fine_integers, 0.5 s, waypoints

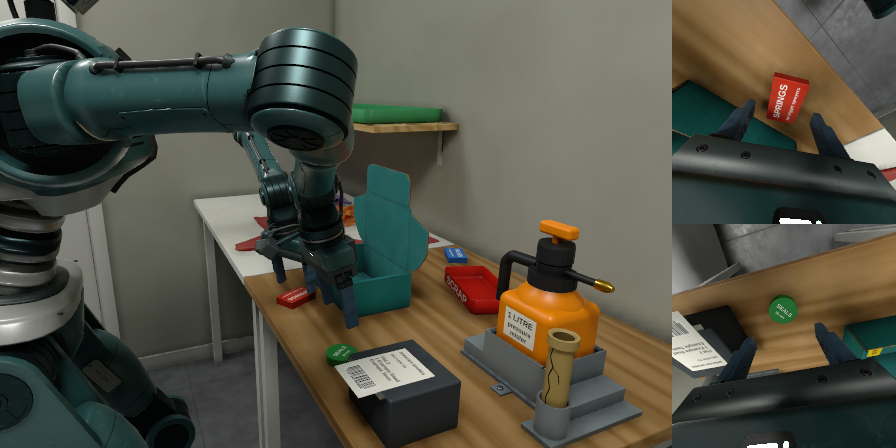R 413 -201 100, 21 0 -98, 0 100 -1, 82. L 422 51 45, 19 10 -98, -47 88 0, 77. Base. Camera 129 -842 442, 38 88 -28, 92 -40 0
41276,-20149,9953,-50,29249,-76,8230,42210,5068,4490,-7133,28467,770,7697,0,0,0

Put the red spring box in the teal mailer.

41277,-20116,9923,-48,29255,-78,8230,42095,5147,1293,-7117,28470,761,7697,1,-4,0
